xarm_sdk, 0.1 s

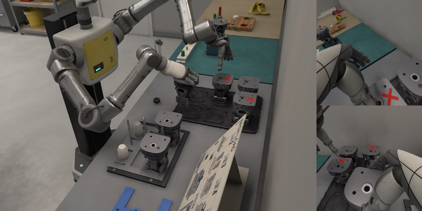R 633 10 205, -4 60 -80, 100 4 -2, 91, tips 10 -3 134, 25 104 135, 7 105 135, -12 105 131. L 734 230 199, 27 -2 -96, 5 -100 3, 104, tips 9 10 133, 25 -112 135, 7 -112 136, -11 -113 132. Base. Camera 1187 -965 885, -48 65 -59, 83 55 -6
right.set_servo_cartesian([633.1, 10.4, 204.6, -178.9, -37.2, 91.6])
right.set_gripper_position(746)
right.move_thumb(9.9, -2.6, 133.5)
right.move_index(24.6, 104.2, 135.4)
right.move_middle(6.6, 105.0, 135.1)
right.move_ring(-11.6, 105.1, 131.2)
left.set_servo_cartesian([733.8, 230.5, 198.8, 178.1, -15.4, 3.4])
left.set_gripper_position(850)
left.move_thumb(8.8, 10.0, 133.0)
left.move_index(25.1, -112.0, 134.7)
left.move_middle(6.5, -112.2, 135.7)
left.move_ring(-11.5, -112.9, 131.7)
base.move(0.0, 0.0, 0.0)

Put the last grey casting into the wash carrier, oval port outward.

right.set_servo_cartesian([611.0, -27.8, 237.7, -178.8, -37.2, 83.1])
right.set_gripper_position(621)
right.move_thumb(10.9, 38.4, 131.5)
right.move_index(23.7, 83.1, 136.5)
right.move_middle(5.9, 93.9, 135.1)
right.move_ring(-11.5, 98.9, 131.8)
left.set_servo_cartesian([746.1, 228.8, 200.1, 177.2, -17.1, -3.3])
left.move_thumb(8.9, 9.6, 133.5)
left.move_index(25.1, -112.4, 135.5)
left.move_middle(6.5, -111.5, 135.6)
left.move_ring(-11.4, -112.1, 131.7)
